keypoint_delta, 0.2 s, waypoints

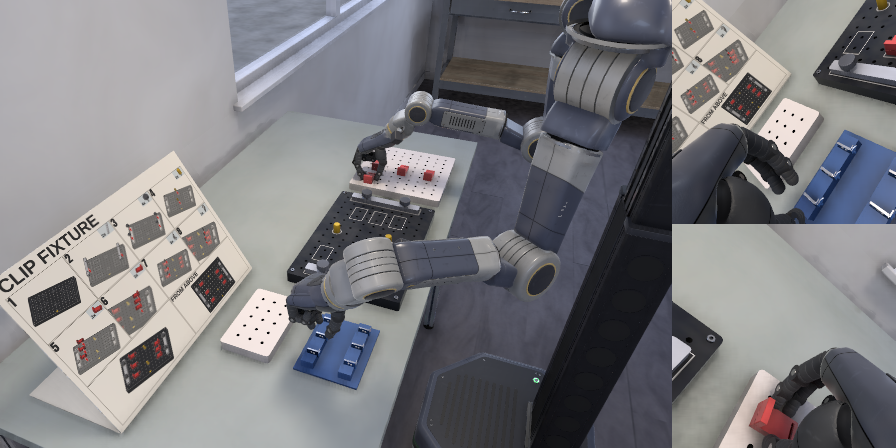R 100 694 1180, 0 100 0, -94 0 35, 21, tips 15 28 125, 24 63 126, 7 65 126, -10 40 66, -21 39 60. L -17 628 568, 0 100 0, 70 0 -72, 20, tips 15 -29 124, 24 -64 125, 6 -64 125, -10 -40 66, -22 -39 59. Base. Camera 709, 1 59 81, 100 -1 0

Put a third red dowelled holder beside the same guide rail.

R500492500485500507517500495t502518494i498492497m499489496r500500497l501500497 L500500500503500497497500504t500500500i500500500m500501500r500500500l500500500 B500500500
